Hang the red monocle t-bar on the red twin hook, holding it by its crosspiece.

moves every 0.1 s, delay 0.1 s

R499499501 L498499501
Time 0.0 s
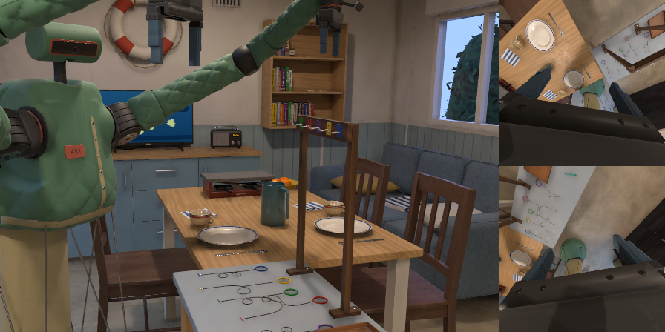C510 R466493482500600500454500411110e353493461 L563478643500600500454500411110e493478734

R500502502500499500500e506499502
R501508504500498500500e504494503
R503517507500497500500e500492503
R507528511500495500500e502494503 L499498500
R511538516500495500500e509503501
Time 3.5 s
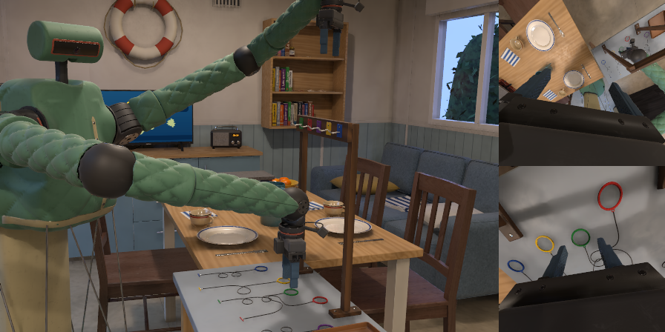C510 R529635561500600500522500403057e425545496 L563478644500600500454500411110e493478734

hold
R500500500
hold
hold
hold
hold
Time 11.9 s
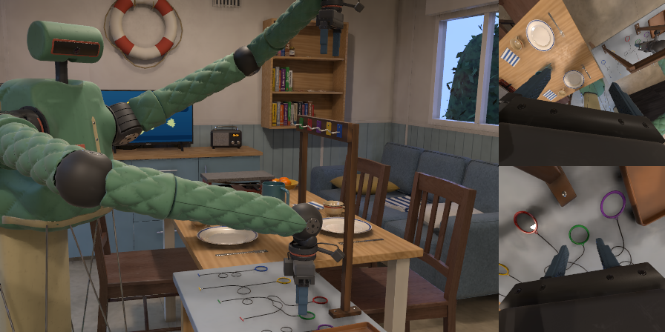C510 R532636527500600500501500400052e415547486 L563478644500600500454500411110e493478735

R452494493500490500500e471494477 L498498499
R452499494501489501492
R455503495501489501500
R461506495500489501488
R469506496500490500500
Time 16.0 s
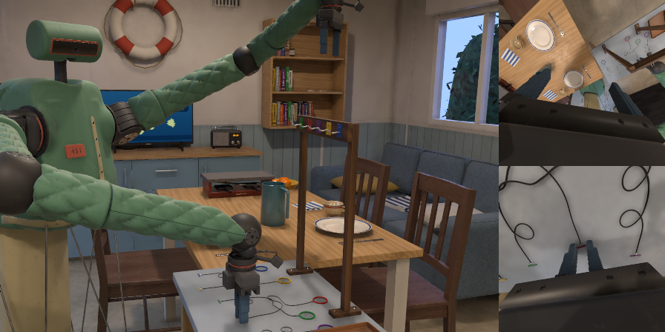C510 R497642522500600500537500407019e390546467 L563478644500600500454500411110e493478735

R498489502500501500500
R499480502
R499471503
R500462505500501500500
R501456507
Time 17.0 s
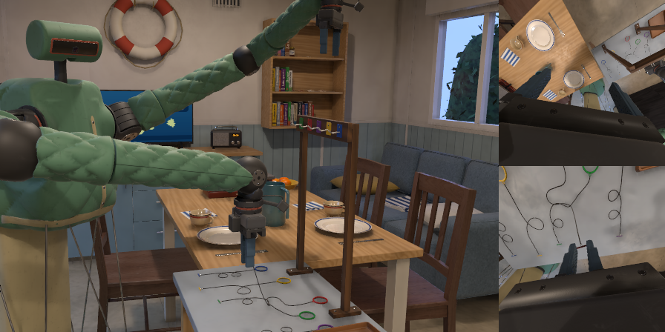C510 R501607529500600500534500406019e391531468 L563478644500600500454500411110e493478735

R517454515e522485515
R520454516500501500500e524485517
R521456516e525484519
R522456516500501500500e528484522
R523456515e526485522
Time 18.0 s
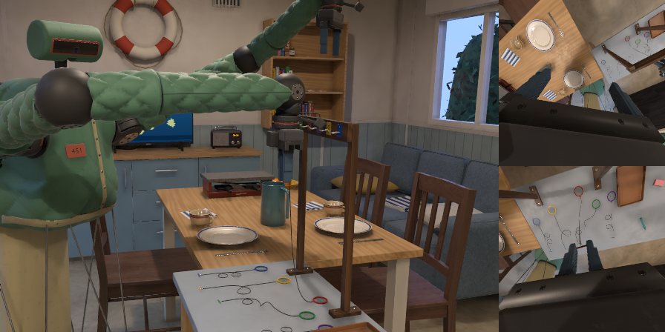C510 R523558544500600500530500405019e410508485 L563478644500600500454500411110e493478735

R502449509500500500500
R501450515
R501454523e516481523
R501464530e517483524
R501470534
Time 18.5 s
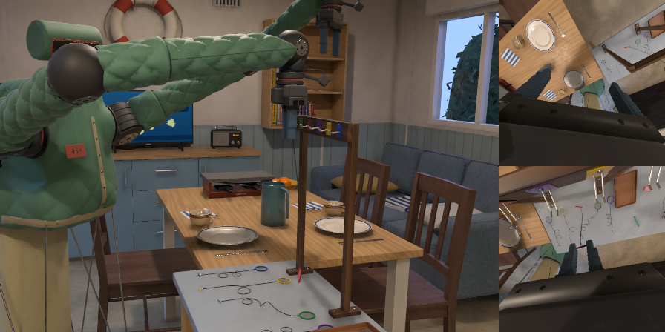C510 R525533553500600500530500405019e413496493 L563478644500600500454500411110e493478735

R501480534
R501488531
R500494524
R499496519
R499498512
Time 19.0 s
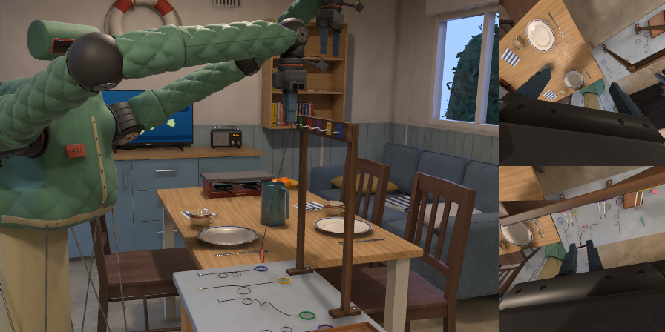C510 R526526569500600500530500405019e419490502 L563478644500600500454500411110e493478735

R499498508
R499498505
hold
R498499501
R498499500
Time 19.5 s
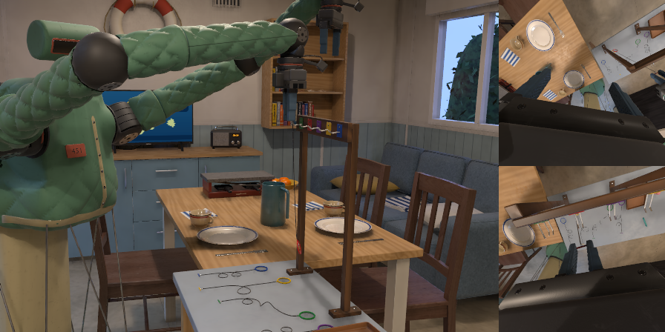C510 R527525573500600500530500405019e421490504 L563478644500600500454500411110e493478735

hold
hold
hold
hold
hold
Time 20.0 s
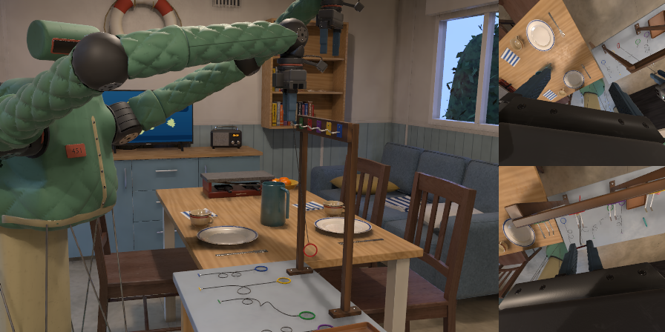C510 R527525573500600500530500405019e421490504 L563478644500600500454500411110e493478735

R498498499
hold
hold
hold
hold
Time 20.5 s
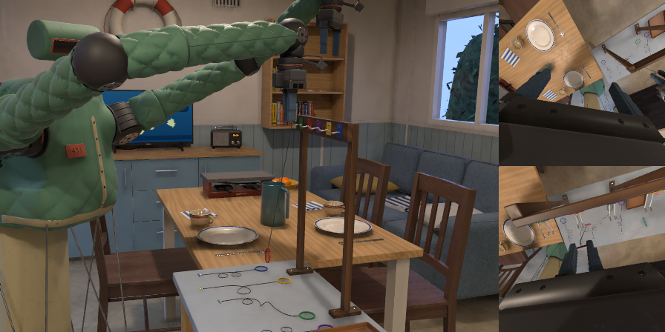C510 R527525573500600500530500405019e421490504 L563478644500600500454500411110e493478735

hold
hold
hold
hold
hold
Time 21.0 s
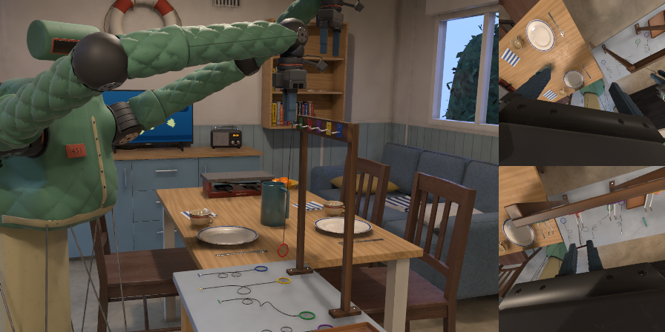C510 R527525573500600500530500405019e421490504 L563478644500600500454500411110e493478735

hold
hold
hold
hold
hold
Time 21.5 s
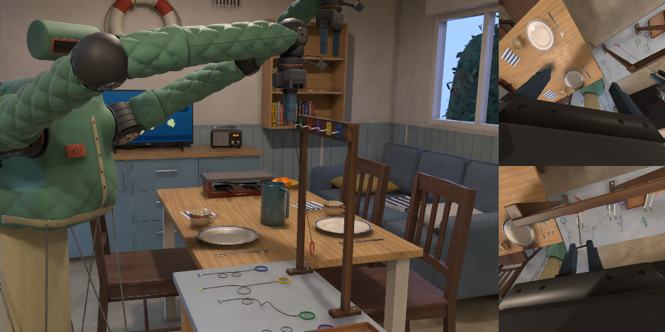C510 R527525573500600500530500405019e421490504 L563478644500600500454500411110e493478735

hold
hold
hold
hold
hold
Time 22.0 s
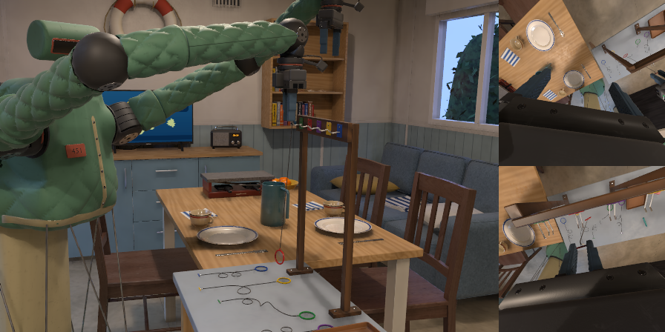C510 R527525573500600500530500405019e421490504 L563478644500600500454500411110e493478735

hold
hold
hold
hold
hold
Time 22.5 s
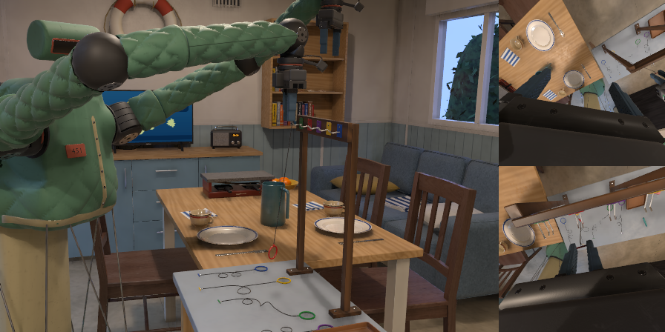C510 R527525573500600500530500405019e421490504 L563478644500600500454500411110e493478735

hold
hold
hold
hold
hold
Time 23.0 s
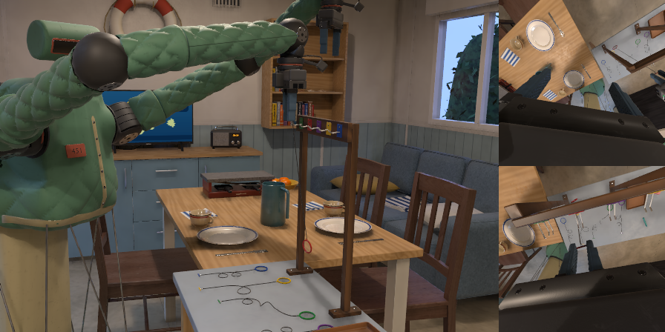C510 R527525573500600500530500405019e421490504 L563478644500600500454500411110e493478735

hold
hold
hold
R500499499500501500500
R503500499
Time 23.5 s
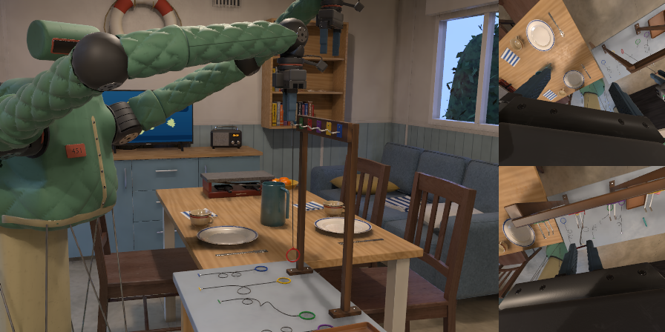C510 R527525573500600500530500405019e421490504 L563478644500600500454500411110e493478735

R506501500500502500500
R508501500
R509501500500502500500
R509500501500502499500
R508500503
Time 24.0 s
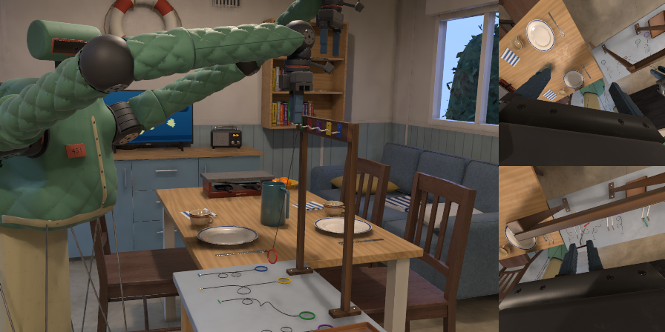C510 R532527573499600500527500404019e424491507 L563478644500600500454500411110e493478735

R507499503
R505501502500501500500
R504502501
R502503501e508505509
R500502500
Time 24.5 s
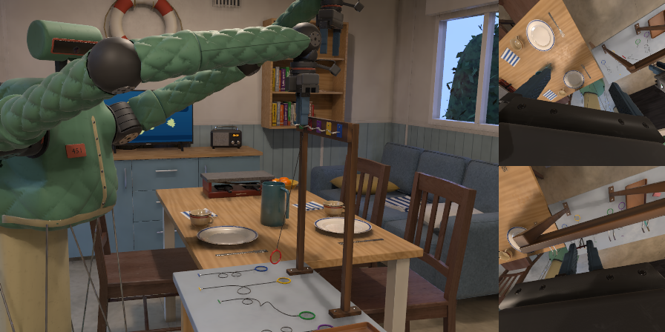C510 R536528574500600500525500403019e426491510 L563478644500600500454500411110e493478735

R499501500
hold
hold
R498499499
hold
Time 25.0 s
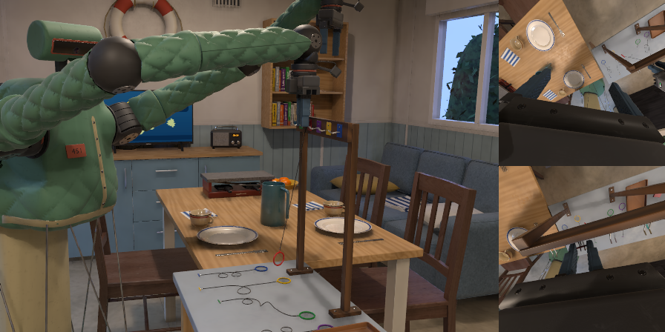C510 R536529574500600500525500403019e427491511 L563478644500600500454500411110e493478735

hold
hold
hold
hold
R498498500500500500519
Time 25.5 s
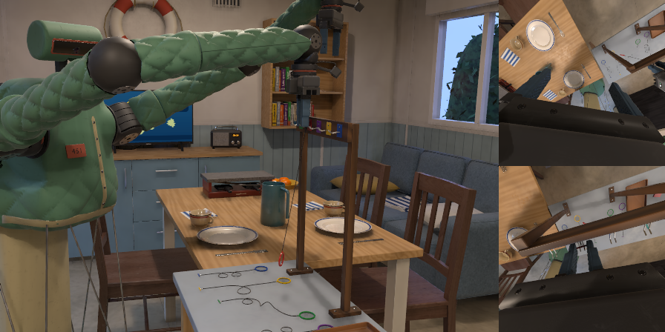C510 R536529574500600500525500403019e427491511 L563478644500600500454500411110e493478735

hold
hold
hold
hold
R496496499
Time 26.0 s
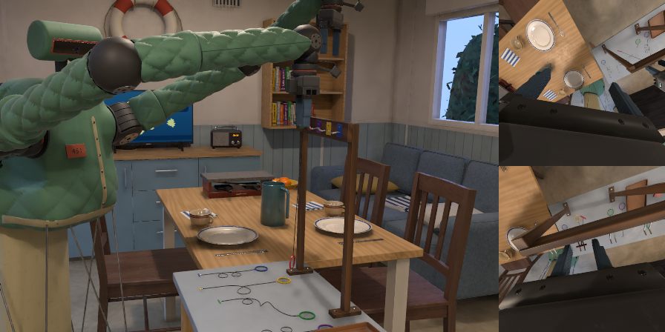C510 R536529574500600500525500403038e427491511 L563478644500600500454500411110e493478735

R494492498
R488488495
R480485492
R472486487
R467490483
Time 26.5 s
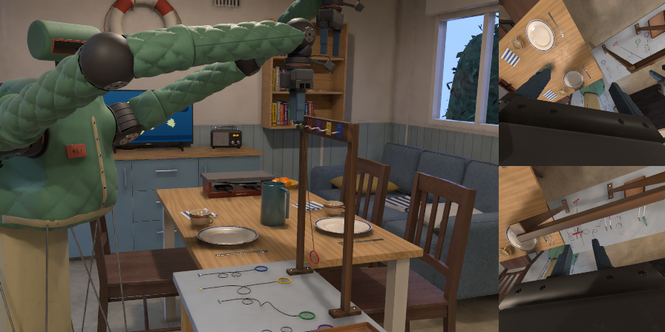C510 R530524572500600500525500403038e423489507 L563478644500600500454500411110e493478735

R468495481
R473497482e486503483
R481499486e491503489
R488499492
R493499496
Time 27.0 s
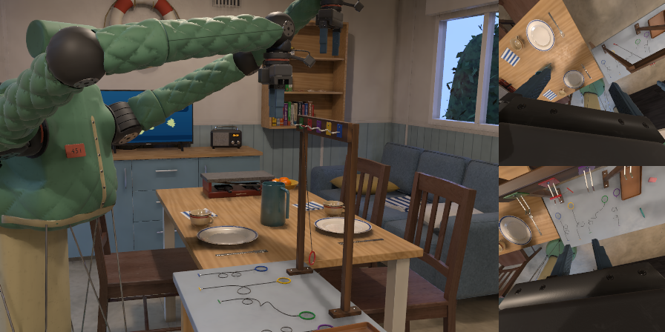C510 R517523563500600500525500403038e412488495 L563478644500600500454500411110e493478735

hold
R498498499
L497498499
hold
hold
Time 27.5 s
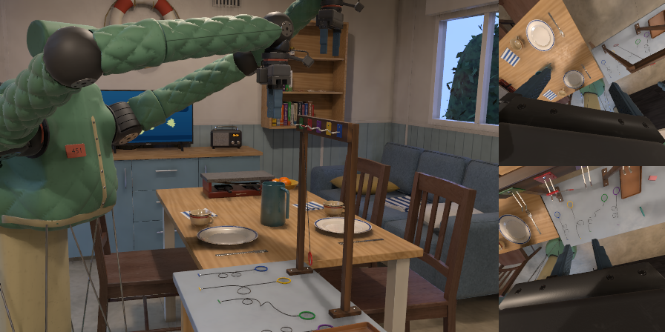C510 R516523563500600500525500403038e411488494 L563478644500600500454500411110e493478735

hold
hold
hold
hold
R498502494
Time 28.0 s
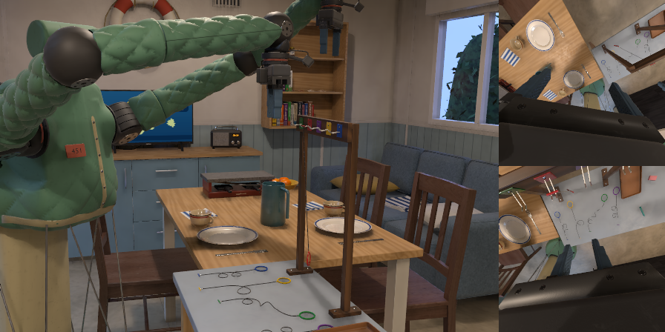C510 R516523563500600500525500403038e411488494 L563478644500600500454500411110e493478735

R497507488500502500500
R497516480500503500500
R498524473501503500500
R499535469501503500500
R500543468500503500503e497525487
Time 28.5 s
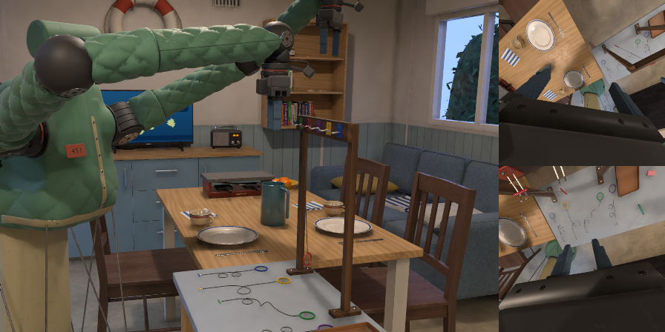C510 R516532553500600500521500402038e408493490 L563478644500600500454500411110e493478735

R500546471500504500500
R502546474500504499504
R502549477500504499500
R503550479499504500500e504527495
R504552480500504500500
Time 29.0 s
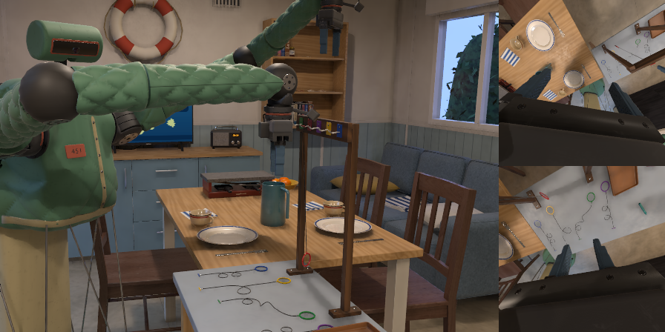C510 R518558539500600500514500401042e404506481 L563478644500600500454500411110e493478735

R505550483500504500505
R506552484500505500500
R507552487500505499503
R508552488500504499500e512530504
R508551490500504499500e515528507
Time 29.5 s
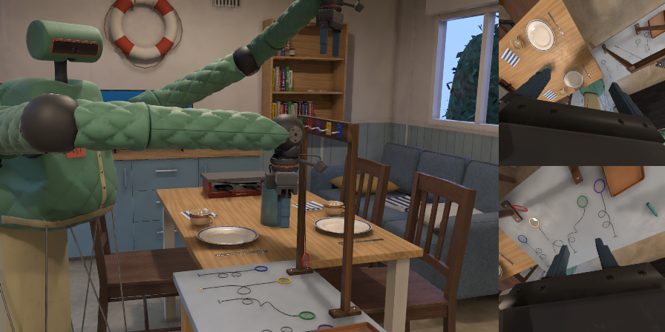C510 R522587530500600500506500400050e405520479 L563478644500600500454500411110e493478735

R510552492500504500500e515529509
R511552493500503500504
R513551494499503499500
R514552496500504499500
R515546500500503499500
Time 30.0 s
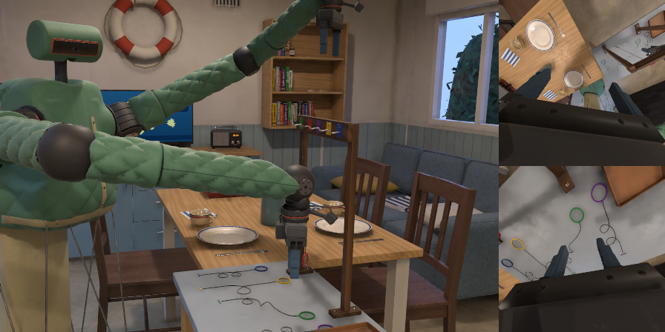C510 R529616527500600500500500400054e411534482 L563478644500600500454500411110e493478735

R514542501500502500500
R512531502
R509522502500501499503
R506513502
R503507500
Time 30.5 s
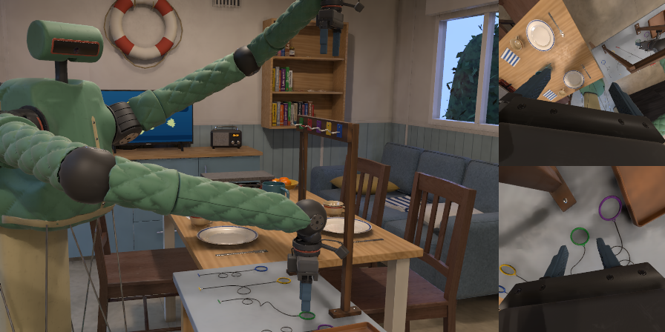C510 R536635527500600500496500400054e418546488 L563478644500600500454500411110e493478735

R501502500
R500501501
hold
hold
hold
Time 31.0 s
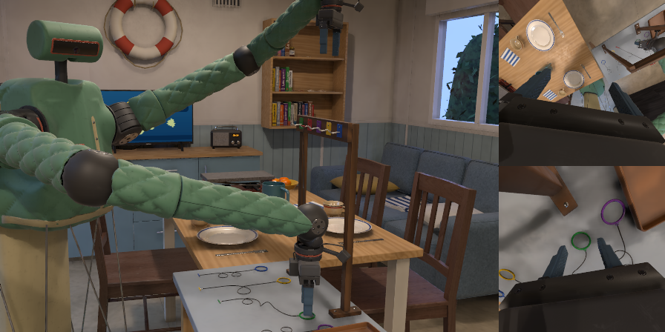C510 R537637528500600500496500400057e419548490 L563478644500600500454500411110e493478735

hold
R499499500
R499501500
R499503501
R499504501
R499503500
R499503500
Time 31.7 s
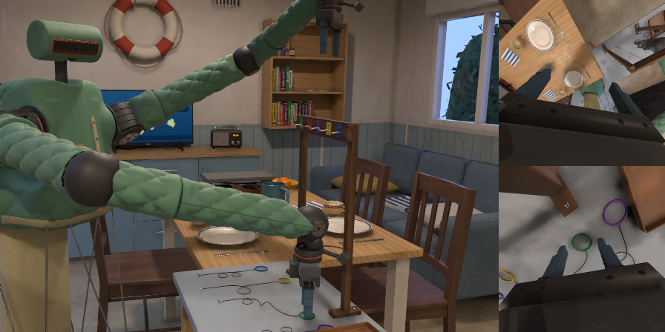C510 R537638528500600500496500400057e420548490 L563478644500600500454500411110e493478735

R499503500
R499504500
R499503500
R499502500
R499501500
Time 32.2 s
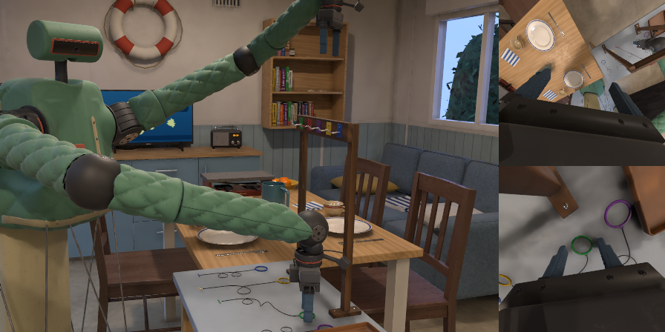C510 R537641528500600500496500400057e420550491 L563478644500600500454500411110e493478735

R498502500
R498498500
hold
hold
hold
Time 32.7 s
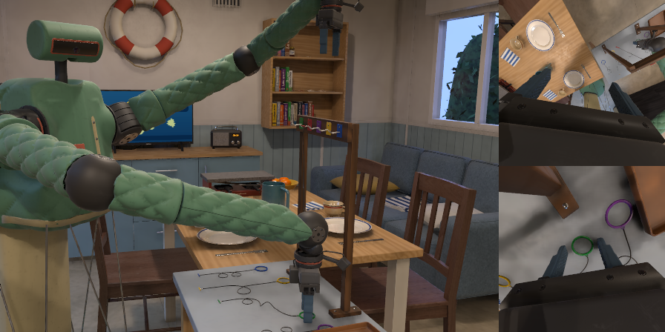C510 R537642528500600500496500400057e420550491 L563478644500600500454500411110e493478735

hold
hold
R499498500500500500480
hold
R499499499
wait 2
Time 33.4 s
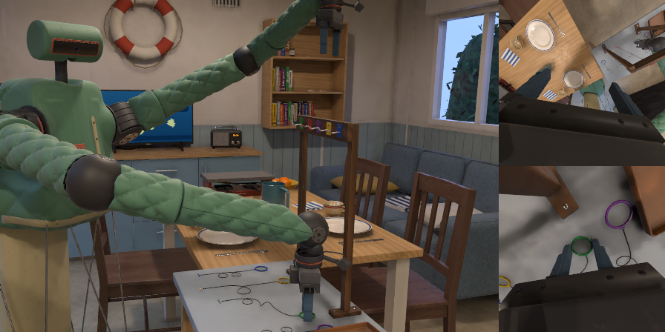C510 R537642528500600500496500400039e420550491 L563478644500600500454500411110e493478735

R498498500500500500497
hold
R499498500
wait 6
R498494502500499500500
R496488504500498500500
R491482511500496499500
R487479519500495499500
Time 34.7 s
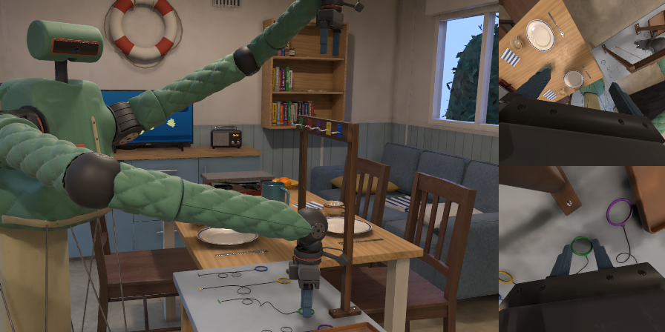C510 R536639529500600500498500400039e420549490 L563478644500600500454500411110e493478735

R485482528500494500500
R484487533500493501500
R484495537500492501500
R486502537500492500500
R488508533500493500500
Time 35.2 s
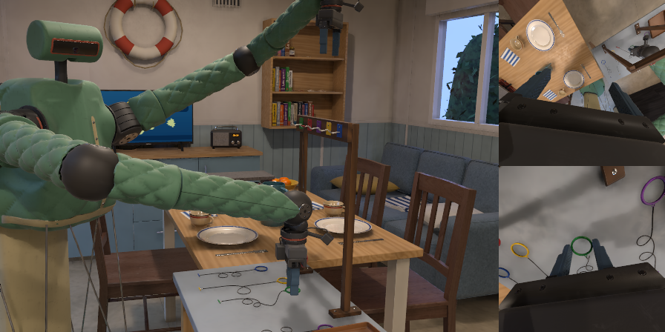C510 R529633546500600500511500401039e419545489 L563478644500600500454500411110e493478735

R491511528500493500500
R495513522501493500500
R498513515501495500500
R499510508500497500500
R499507505500498500500
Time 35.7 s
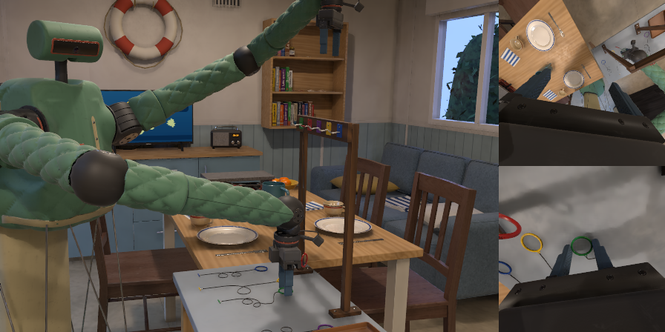C510 R526640558500600500522500403039e422548493 L563478644500600500454500411110e493478735

R499503502
hold
R499499500
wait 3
R499498499500500500515
hold
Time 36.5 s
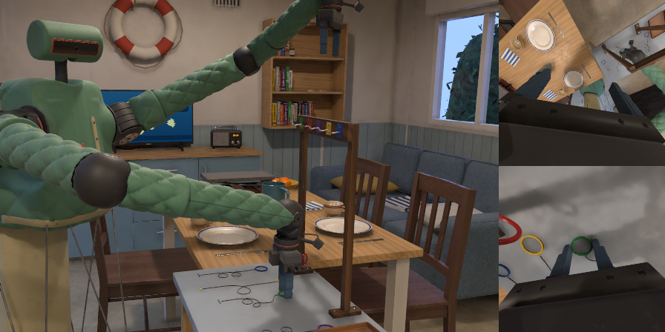C510 R526642559500600500524500403039e423550494 L563478644500600500454500411110e493478735

hold
hold
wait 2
R498496500
R497491499
R493484496500501499500
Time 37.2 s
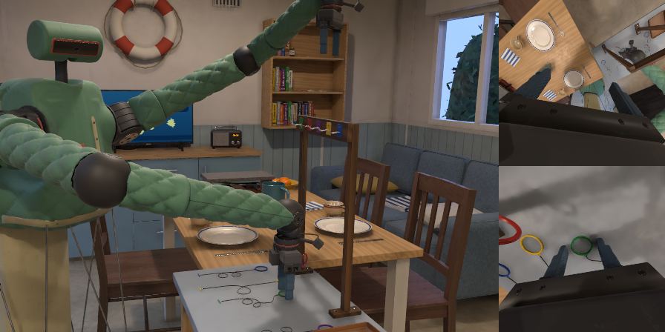C510 R526641559500600500524500403054e423550494 L563478644500600500454500411110e493478735

R488476493500502500500e495489494
R483469487500502500500
R478464481500502500500
R472465477500503500500
R471465475500503500500
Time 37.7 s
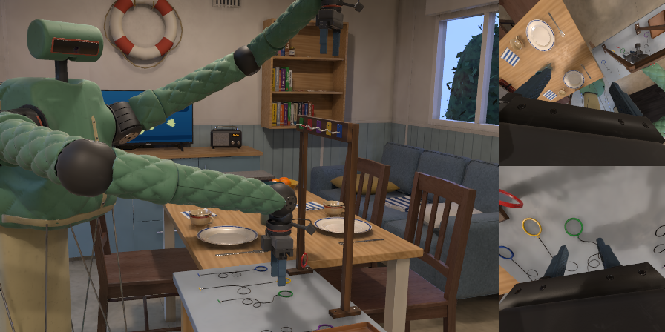C510 R519629554500600500521500402054e416541486 L563478644500600500454500411110e493478735

R470467473
R470470472500502501500
R472473474500503501500
R476476476e478490486
R481482481500502500500e483492490
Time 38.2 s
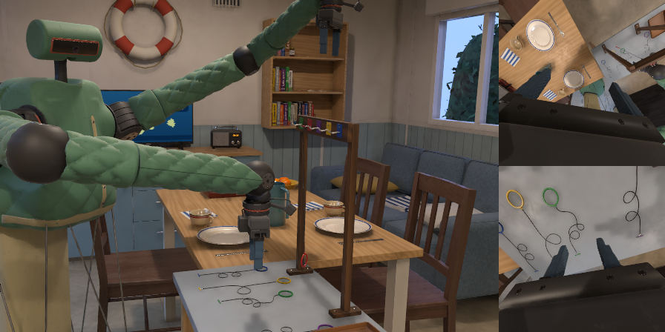C510 R504612539500600500516500401054e399532473 L563478644500600500454500411110e493478735

R487488487
R493493493 L498498500
R497497498
L498499500
R498499500500501500500
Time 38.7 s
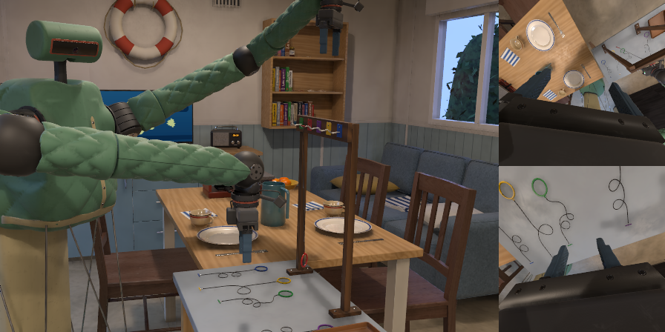C510 R499607533500600500514500401054e392529469 L563478644500600500454500411110e493478735

hold
R498498499
hold
L498498499
hold
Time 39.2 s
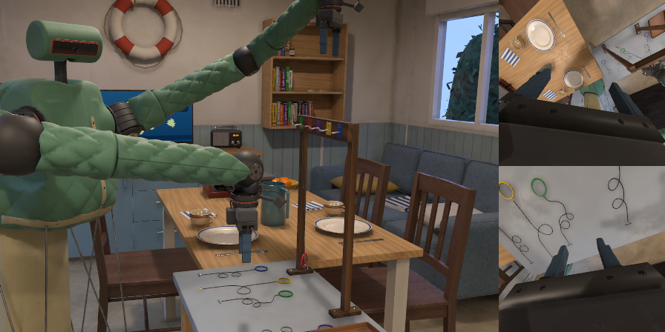C510 R499607533500600500513500401054e391529468 L563478644500600500454500411110e493478735

R499499499
hold
hold
R499498500
hold
hold
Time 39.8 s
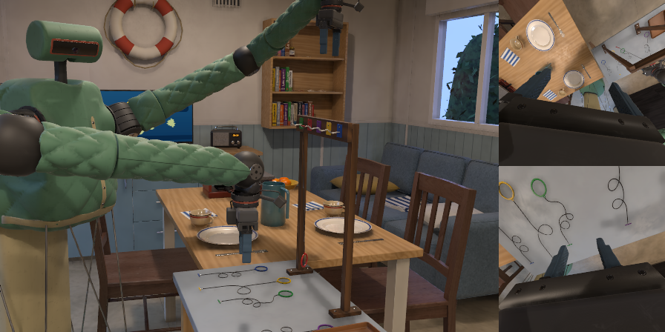C510 R499607533500600500513500401054e392529468 L563478644500600500454500411110e493478735

hold
hold
hold
hold
hold
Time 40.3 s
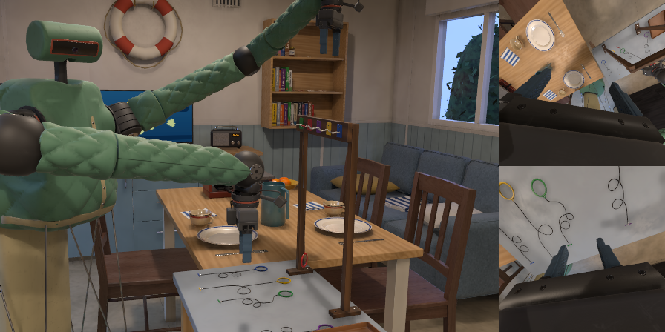C510 R499607533500600500513500401054e392529468 L563478644500600500454500411110e493478735

done
